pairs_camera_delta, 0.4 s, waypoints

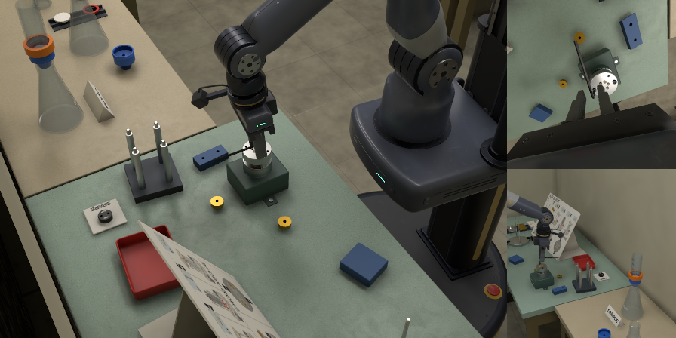R 8 -43 1261, 13 66 74, -35 -67 66, 24. Base. Camera 1009, -2 -70 -72

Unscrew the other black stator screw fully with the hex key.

position x=-1 y=-3 z=+2 grip=-24 | base forward=+0 left=+0 turn_left=+0.0
